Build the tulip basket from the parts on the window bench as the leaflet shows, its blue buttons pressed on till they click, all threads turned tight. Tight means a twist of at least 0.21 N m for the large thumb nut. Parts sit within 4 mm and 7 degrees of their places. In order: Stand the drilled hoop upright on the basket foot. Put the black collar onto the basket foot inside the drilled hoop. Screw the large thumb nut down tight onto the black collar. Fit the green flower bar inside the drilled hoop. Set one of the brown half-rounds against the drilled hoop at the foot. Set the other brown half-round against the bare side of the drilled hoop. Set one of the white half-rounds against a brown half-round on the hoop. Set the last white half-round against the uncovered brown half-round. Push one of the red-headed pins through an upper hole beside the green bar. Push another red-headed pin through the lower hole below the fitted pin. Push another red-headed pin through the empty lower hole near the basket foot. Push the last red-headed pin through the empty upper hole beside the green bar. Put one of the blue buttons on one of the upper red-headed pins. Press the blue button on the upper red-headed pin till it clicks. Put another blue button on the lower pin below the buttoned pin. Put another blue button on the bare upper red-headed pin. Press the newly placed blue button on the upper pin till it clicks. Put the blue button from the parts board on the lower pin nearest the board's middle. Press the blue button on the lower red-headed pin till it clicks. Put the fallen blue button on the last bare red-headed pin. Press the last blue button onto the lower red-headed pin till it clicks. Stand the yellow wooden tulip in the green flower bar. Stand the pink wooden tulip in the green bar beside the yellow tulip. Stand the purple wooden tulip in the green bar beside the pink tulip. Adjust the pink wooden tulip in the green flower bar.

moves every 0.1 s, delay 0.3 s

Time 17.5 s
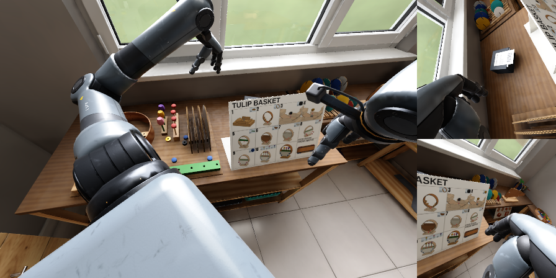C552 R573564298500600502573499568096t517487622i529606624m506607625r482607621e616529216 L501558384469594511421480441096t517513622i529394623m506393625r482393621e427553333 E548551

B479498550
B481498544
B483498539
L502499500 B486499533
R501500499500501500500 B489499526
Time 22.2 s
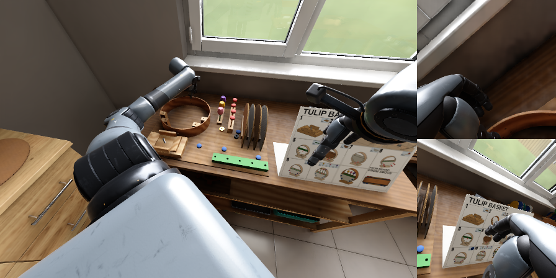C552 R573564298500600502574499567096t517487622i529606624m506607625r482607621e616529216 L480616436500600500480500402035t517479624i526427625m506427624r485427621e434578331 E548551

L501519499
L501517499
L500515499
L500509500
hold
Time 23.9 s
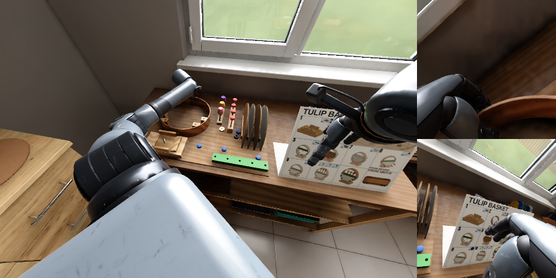C552 R573564298500600502574499567096t517487622i529606624m506607625r482607621e616529216 L481628435500600500480500402018t517471624i525436625m506436624r486436621e436583329 E548551

Lt500495500i500505500m500505500r500506500
Lt500495500i499505500m500505500r500506500
Lt500495500i499506500m500505500r501506500
Lt500500499i499506500m500505500
Lt501488495i500506497m500502498r500504500
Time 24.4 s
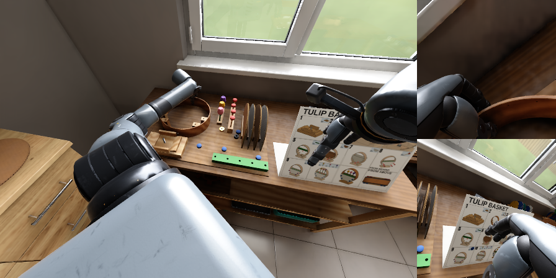C552 R573564298500600502574499567096t517487622i529606624m506607625r482607621e616529216 L481628435500600500480500402004t517464624i524443625m506444625r487444621e436583329 E548551

Lt503472488i499513493m500506496
Lt506460478i498520489m500510494
L500497499t506461477i498521488m500511494r501508496
L501485499504500499500t507462478i498522488m500512494r501510495
L500473498509500498500i498523488
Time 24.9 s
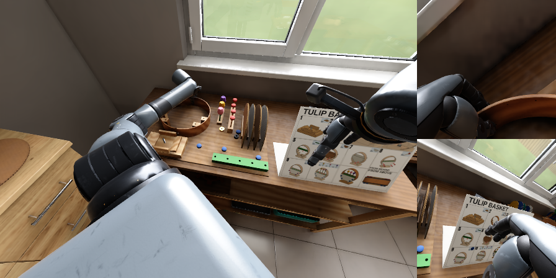C552 R573564298500600502574499567096t517487622i529606624m506607625r482607621e616529216 L481629435500600500480500402000t516460623i524446624m506446624r487447622e436583329 E548551

L499465496512500498500r501509496
L499461495513500497500i498522488
L500456494515500497500
L499453492516500497500
L499450490517500496500
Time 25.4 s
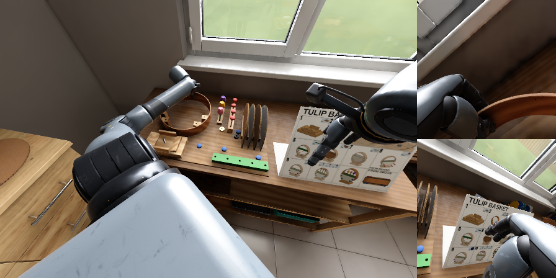C552 R573564298500600502574499567096t517487622i529606624m506607625r482607621e616529216 L481614434503598517480518404000t517460623i524446624m506446624r487449621e429583324 E548551

L499449489517500496500
L498449488518500496500
L497449487519500497500
L498448484519499497500e496510485
L500448480519498498500i498523488m500510495r500504498
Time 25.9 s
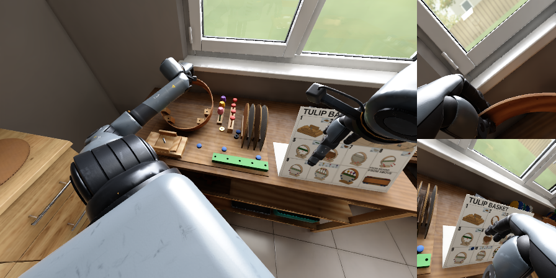C552 R573564298500600502574499567096t517487622i529606624m506607625r482607621e616529216 L480587430510587548483549415000t517461623i524446624m506447624r487451621e422586315 E548551

L506456469520493500500
L513464459521488502500
L517468455522486502500e524531484
L519468455522486502500e523525488
L521469455522486502500e524520493
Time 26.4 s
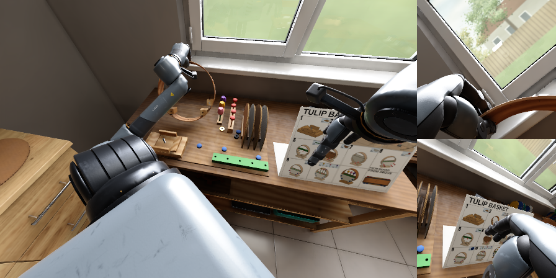C552 R573564298500600502574499567096t517487622i529606624m506607625r482607621e616529216 L481561416504561579491579439000t517461623i524446624m506447624r487451621e426598305 E548551

L522472455522486502500e523515498
L523477459521487502500e520510502
L521481465519488501500e517506506
L517484475515490501500
L513486483511493500500
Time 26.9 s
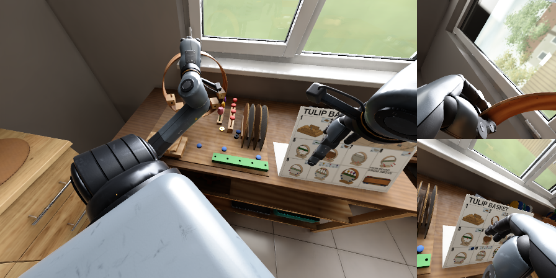C552 R573564298500600502574499567096t517487622i529606624m506607625r482607621e616528217 L490543392479523595501597476000t517461623i524446624m506447624r487451621e438608301 E548551

L507492491506497500500
L502497497
hold
hold
hold
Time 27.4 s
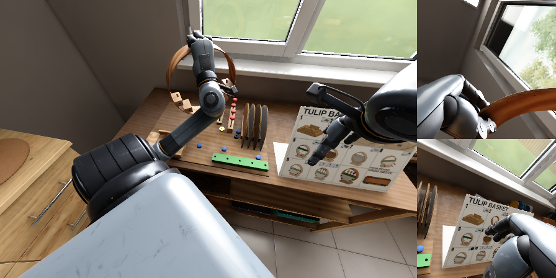C552 R573564298500600502574499567096t517487622i529606624m506607625r482607621e616528216 L494537384468507595502600494000t517461623i524446624m506447624r487451621e442609305 E548551

hold
R500497499e500497500 L501496500e501496501
R500491499e500491500 L500491500r500505497e501491501
R500485500e500485500 L500485499e500485500
R500480500e500480500 L500479499e501481501
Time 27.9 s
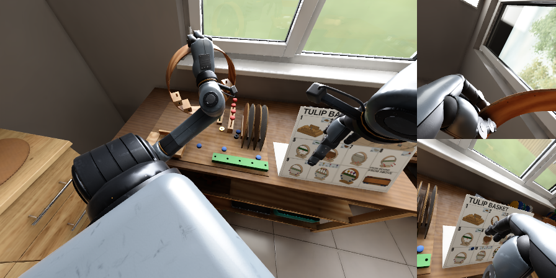C552 R573564298500600502574499567096t517487622i529606623m506607625r482607621e616529216 L495537384469507595502600493000t517461623i524446624m506447624r487451621e443609305 E548551

R500475499e500477500 L500474499e503479503
R500475499e500478500 L500475499e502479503
R500478500e500480501 L500478499e501480501
R500480500e500480501 L500479500e501480500
R500480500e500480500 L500479500e500479500
